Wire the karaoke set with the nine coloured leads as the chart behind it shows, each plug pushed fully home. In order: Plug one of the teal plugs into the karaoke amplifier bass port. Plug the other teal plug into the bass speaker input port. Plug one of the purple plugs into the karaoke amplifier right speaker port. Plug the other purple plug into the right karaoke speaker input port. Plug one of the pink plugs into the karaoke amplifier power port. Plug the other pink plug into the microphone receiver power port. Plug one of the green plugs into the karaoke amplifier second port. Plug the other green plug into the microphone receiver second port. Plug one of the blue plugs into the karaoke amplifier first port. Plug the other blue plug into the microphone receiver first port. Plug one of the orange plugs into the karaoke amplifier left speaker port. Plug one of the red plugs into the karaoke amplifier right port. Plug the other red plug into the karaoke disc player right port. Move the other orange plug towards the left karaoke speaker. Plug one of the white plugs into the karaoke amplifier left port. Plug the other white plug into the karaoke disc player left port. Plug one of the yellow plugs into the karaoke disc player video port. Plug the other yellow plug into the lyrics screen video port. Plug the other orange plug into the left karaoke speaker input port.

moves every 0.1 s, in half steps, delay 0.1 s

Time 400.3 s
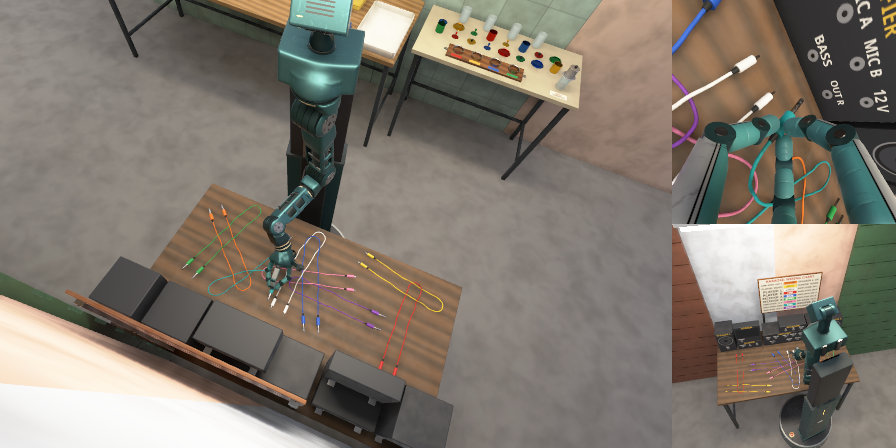C562 R478829355473564428408460499009t500486652i508504650m486508653e517766446

R500518500
hold
R500500500500500500500
hold
R502500498
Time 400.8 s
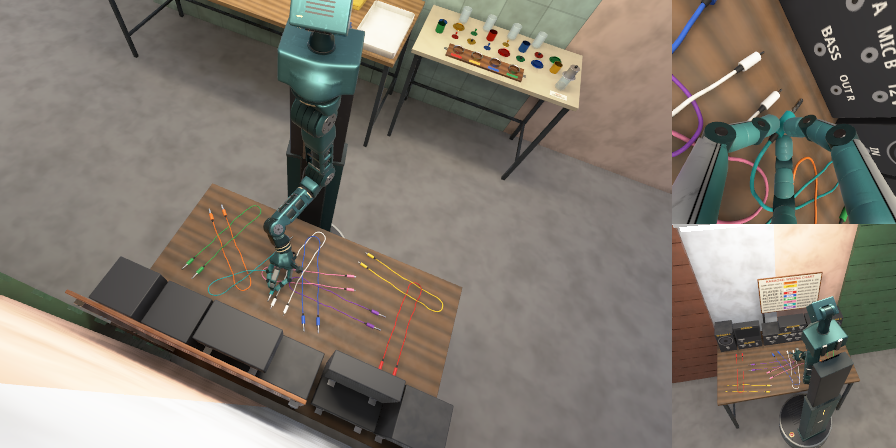C562 R478831355473564428408462501009t500486652i508504650m486508653e516766445

R501504480
R500510460500502500500
R499514454
R500516460m505496497
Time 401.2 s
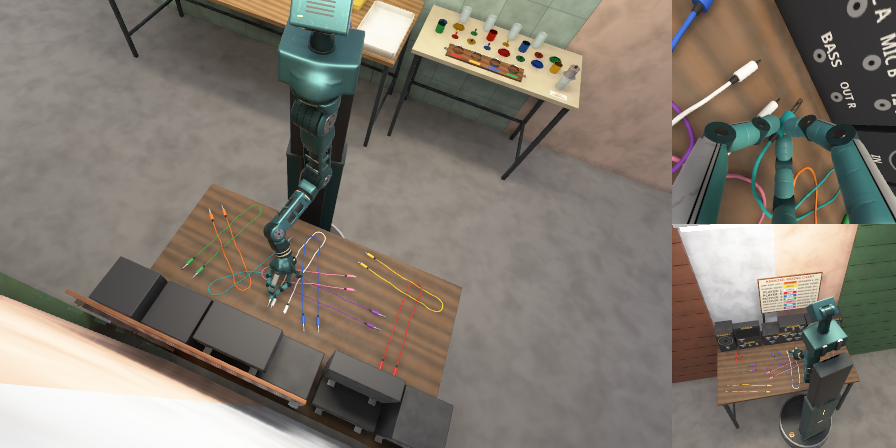C562 R478833349472564428408462502009t500486652i508504650m486508653e514767443

R500518472t500505498i499499499m507495497
R499518482500502500500t500503499i501500500m505496498
R501514492t500503498m504497498
R500512498t500503498m503497498
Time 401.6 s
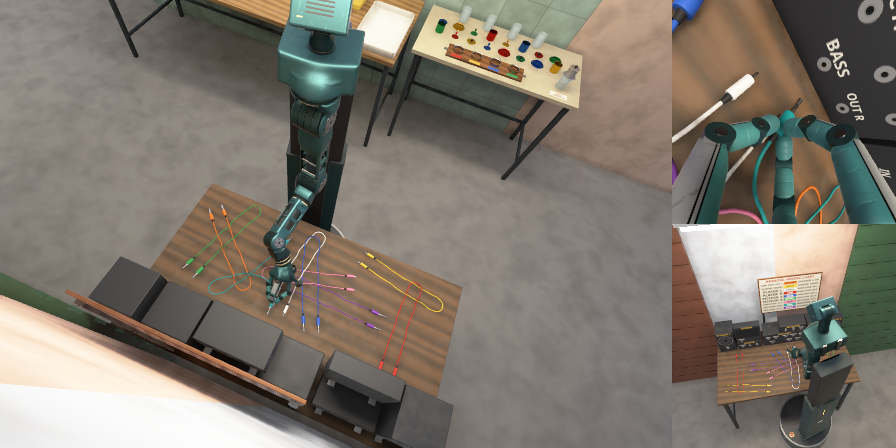C562 R478836344471564429408462502009t500486652i507504650m487508653e510767438

R500516500t500501499i499500500m501499499
R500518500t500500501m499500500
R500514498500500500500t500498501i501500500m499501500
R497510496498500500500
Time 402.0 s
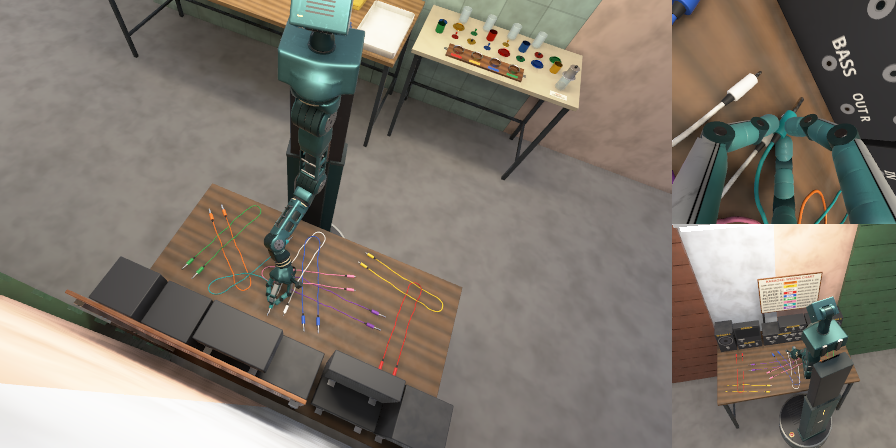C562 R478839343471564428408461503013t500485653i510506651m485508653e509767437

Rt500503499m505497498
Rt500506497i494496497m508495496
Ri494496498
Rt500505498i492495497m507496496
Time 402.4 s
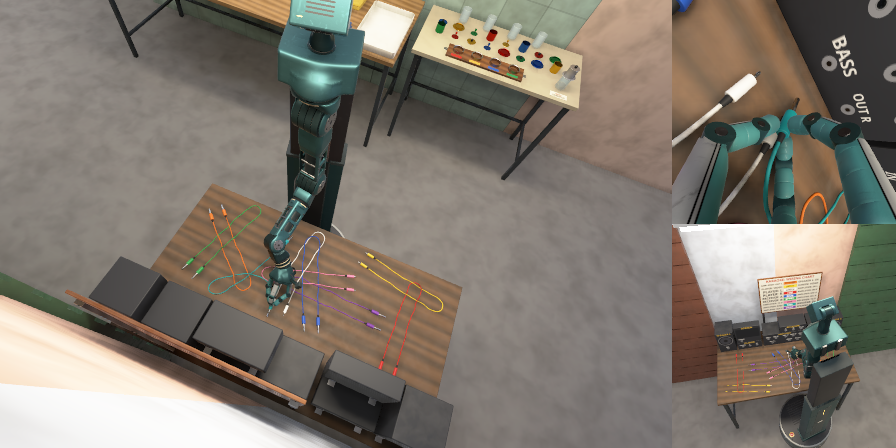C562 R477839343471562427408461503011t500486652i511507651m487507652e508767436

R502500500t500505498i491495496m508495496
R502496502t500506497i490494495m509495495
R500488502t500507497i489494495m510494495
R500476500t500506497i492495496m509495496
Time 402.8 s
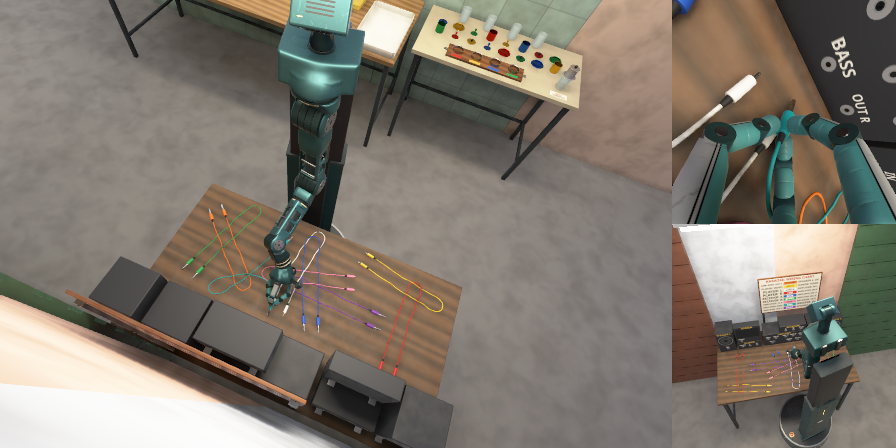C562 R478839343471563428408461503010t500487652i511506651m488507652e509767436

R500470498t500504498i494496497m507496497
R500470500
R500476500
R500488500t500505498m507496496
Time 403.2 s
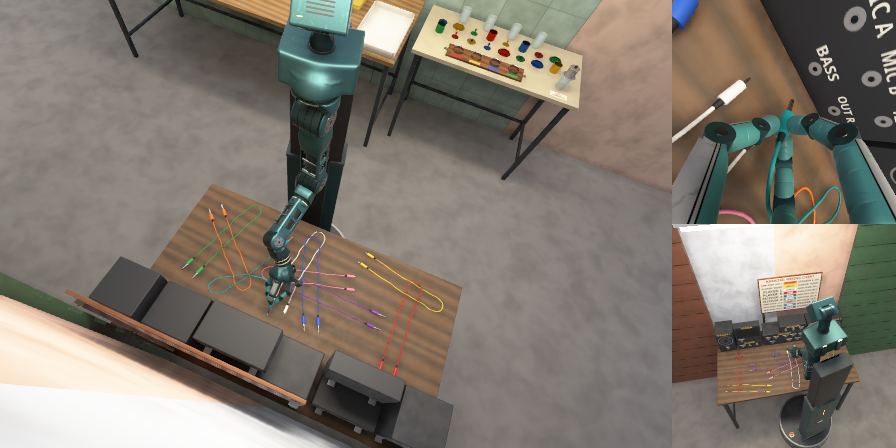C562 R478832343471563428408461503010t500486652i511506652m488507652e510767439

hold
hold
hold
hold
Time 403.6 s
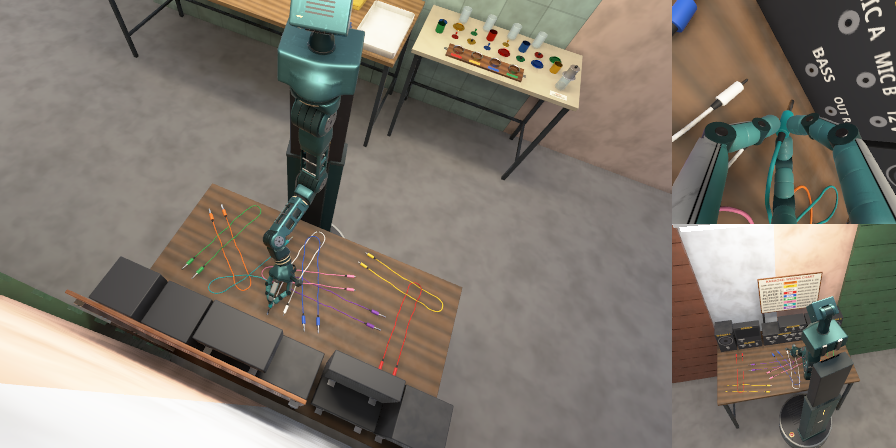C562 R478832343471563428408461503010t500486652i511506652m488507652e510767439

hold
hold
hold
hold
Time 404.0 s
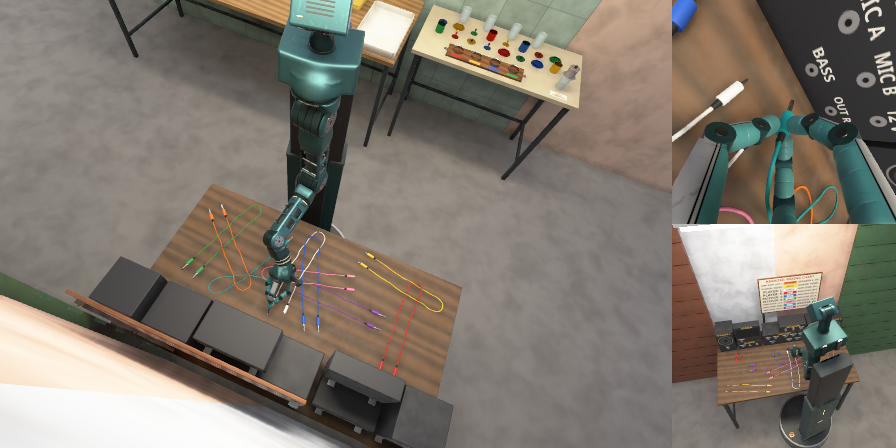C562 R478832343471563428408461503010t500486652i511506652m488507652e510767439

R498476500498498502500
R494448499497496507500t500509495i488493493m512493493
R488422498492494511500t500514492i482489488m519489488
R481406497486490518500t500515492i481489487
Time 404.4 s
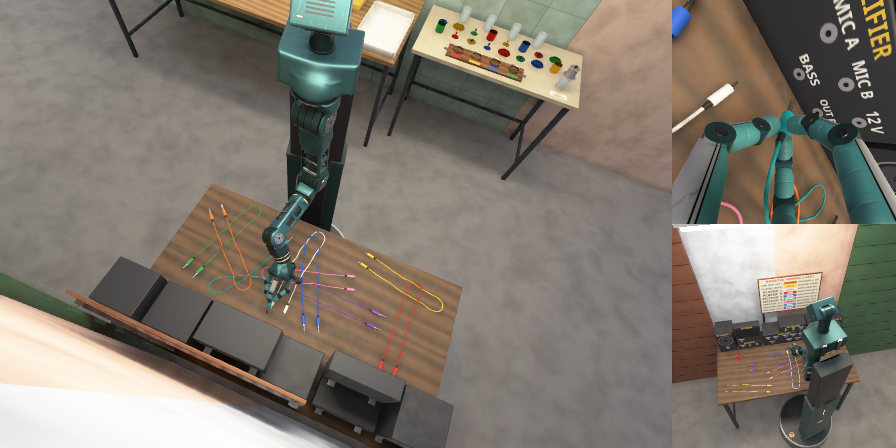C562 R477824343471561426409458502010t500487651i510506652m488507652e511767440

R479400493483486523500t500515491i480488486m521488486
R477404493479484523500t500518490i478487484m523487484
R477408493477484522500t500520489i476486482m525485482
R477410495475484522500t500520488i474485480m527485480
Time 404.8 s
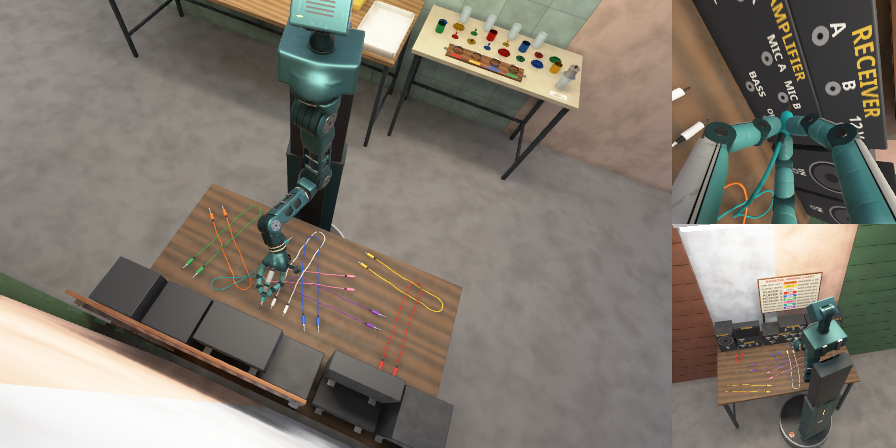C562 R472803341471545416417445499008t500487651i509505651m488507651e513767443

R481414497473484522500
R484418498473484520500t500515492i481489487m520488487
R484420500470484518500t500514493i482490488m519489488
R484422500470486517500
